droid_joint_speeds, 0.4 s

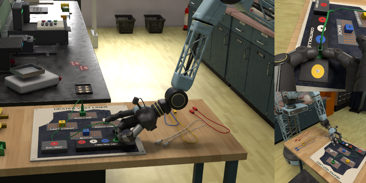R joints 3 56 9 106 7 -39 77, 916 44 912, 85 1 -53, 3 -100 3, 5, tips 0 -16 157, 30 94 176, 0 13 160, -30 95 176. Torso joints 591. Base. Camera 1180 1562 1701, -20 -91 -36, -98 20 4

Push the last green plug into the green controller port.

[0.00, -0.06, 0.01, 0.05, 0.01, 0.01, 0.00, 0.95, 0.000, -0.027, 0.014, 0.000, 0.000, 0.000, 0.000, 0.044, 0.025, 0.000, 0.000, 0.000, 0.001, 0.000, 0.000, 0.000]
